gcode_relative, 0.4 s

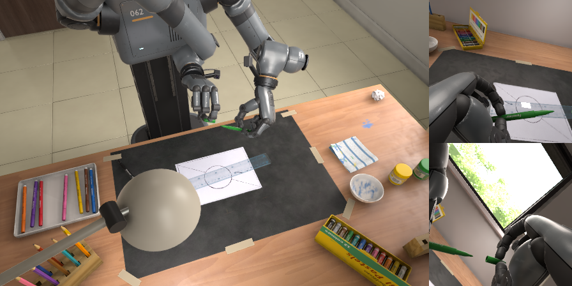R 451 6 153, 76 -27 -58, 63 11 77, 0, tips 17 34 107, 24 52 110, 6 45 63, -14 43 56. L 462 103 80, -1 -71 -70, -95 -21 23, 0, tips 18 -35 108, 24 -53 109, 6 -45 63, -14 -43 56. Camera 950 -175 741, -57 23 -79, 38 92 -1

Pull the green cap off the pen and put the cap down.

T1 G91 G1 X-3.4 Y-9.1 Z-7.7 A2.4 B3.4 C-0.2 S0.0
T1 M100 (thumb) -1.0 -2.6 1.1
T1 M100 (index) -1.0 2.5 1.1
T2 G91 G1 X1.1 Y-2.7 Z-0.6 A2.0 B-0.1 C-0.3 S0.0
T2 M100 (thumb) -1.2 2.4 0.8
T2 M100 (index) -0.5 -2.7 1.4
